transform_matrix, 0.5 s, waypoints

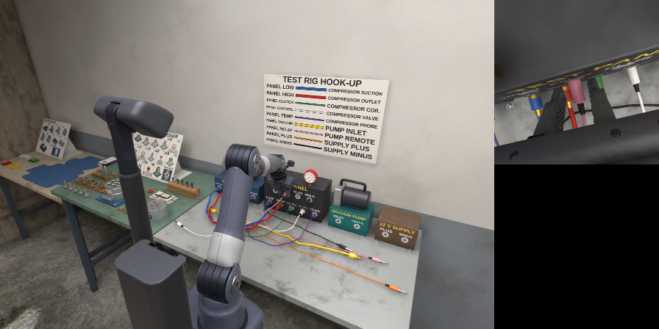R 661 63 939, 45 -1 -89, 0 -100 1, 29. Base. Camera -466 -441 1643, 77 49 -41, 52 -85 -3
matrix: 0.892 -0.004 0.453 0.661 -0.001 -1.000 -0.006 0.063 0.453 0.005 -0.892 0.939; gripper: 0.029
base: 0.000 0.000 0.000

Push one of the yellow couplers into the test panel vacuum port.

matrix: 0.881 0.097 0.462 0.637 0.089 -0.995 0.039 0.074 0.464 0.007 -0.886 0.981; gripper: 0.035
